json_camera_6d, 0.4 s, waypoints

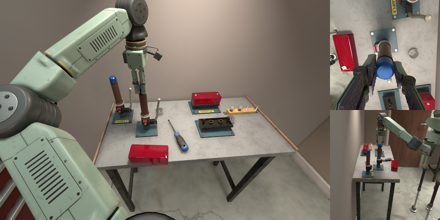R -93 -92 538, 0 76 65, 9 -65 76, 30. Base. Camera 1344, 0 -76 -65
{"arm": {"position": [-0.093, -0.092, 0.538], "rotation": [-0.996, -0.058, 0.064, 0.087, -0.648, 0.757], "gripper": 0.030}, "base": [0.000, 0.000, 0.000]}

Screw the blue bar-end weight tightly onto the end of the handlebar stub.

{"arm": {"position": [-0.093, -0.092, 0.537], "rotation": [-0.545, -0.541, 0.640, 0.838, -0.349, 0.418], "gripper": 0.026}, "base": [0.000, 0.000, 0.000]}
